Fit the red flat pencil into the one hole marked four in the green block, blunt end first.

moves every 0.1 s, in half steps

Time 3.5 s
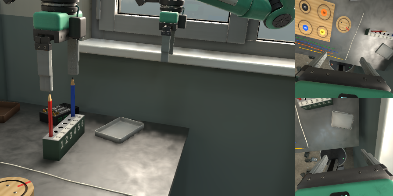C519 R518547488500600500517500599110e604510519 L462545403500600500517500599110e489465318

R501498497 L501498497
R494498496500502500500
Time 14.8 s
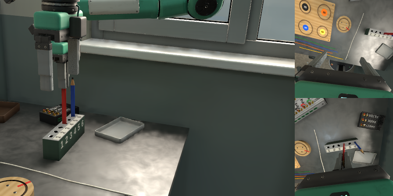C519 R446570473500600500518500598006e538503482 L462545403500600500517500599110e489465318

R503498501
hold
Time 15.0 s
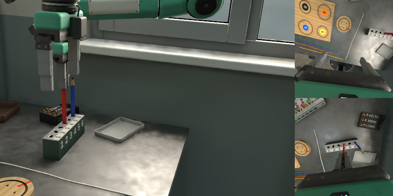C519 R446570473500600500518500598006e538503482 L462545403500600500517500599110e489466318

hold
hold
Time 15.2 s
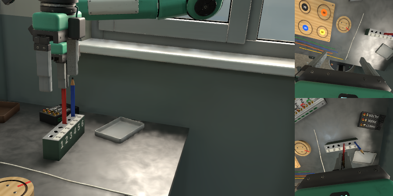C519 R446570474501600499518501598006e538503482 L462546403500600500517500599110e489466318

R504498498
hold
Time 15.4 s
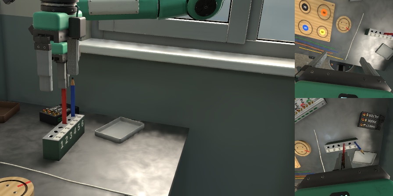C519 R446570473500600499518500598006e538504482 L462545403500600500517500599110e489465318

R502496499
R502490499
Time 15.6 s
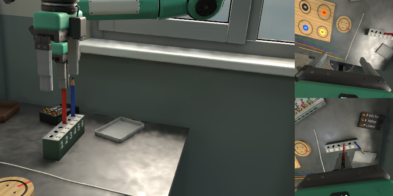C519 R446570473500600500518500598006e538504482 L462545403500600500517500599110e489465318

R503486501
R505488502499500498500
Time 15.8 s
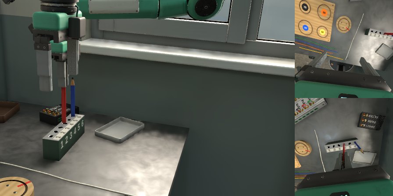C519 R446569473500600499518501598006e539504483 L462545403500600500517500599110e489465318

R505492502
hold
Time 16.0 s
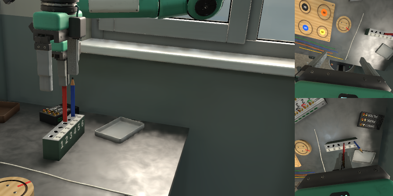C519 R446568474501600499518501598006e538503483 L462545403500600500517500599110e489465318

hold
hold
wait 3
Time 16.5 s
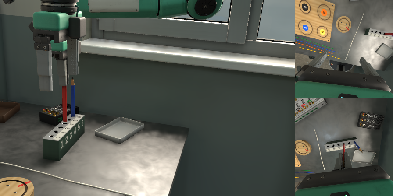C519 R446568474501600499518501598006e538503483 L462545403500600500517500599110e489465318

R504502498
R504508498501500502500
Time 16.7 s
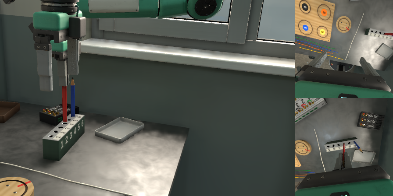C519 R446569474501600499518501598006e538503483 L462545403500600500517500599110e489465318

R502510499
R502508499
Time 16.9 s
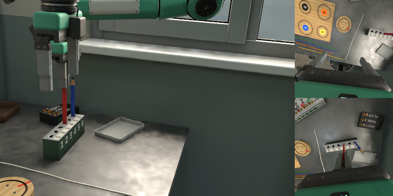C519 R446570474500600499518501598006e539504483 L462545403500600500517500599110e489465318

R502508499
R504510498
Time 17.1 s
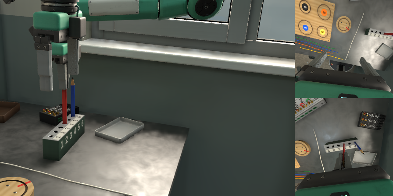C519 R446571474501600499518501598006e538503482 L462545403500600500517500599110e489465318

R503510501
R503508501
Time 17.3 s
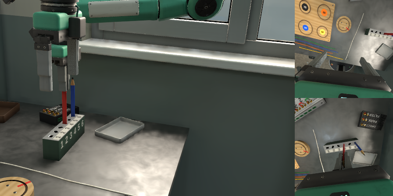C519 R446573474501600499518500598006e538504482 L462545403500600500517500599110e489465318

R502508499
R504506498
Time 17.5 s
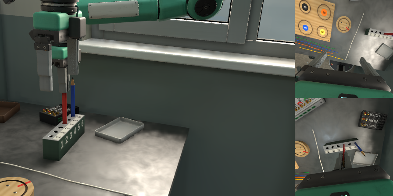C519 R446574474501600499518501598006e538504481 L462545403500600500517500599110e489465318

R504506498
R504508498
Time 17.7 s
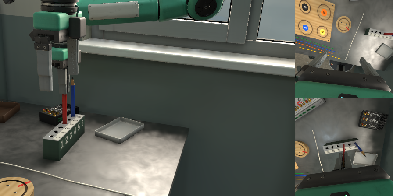C519 R446575474501600499518501598006e538504481 L462545403500600500517500599110e489465318

R502510499
R502508499
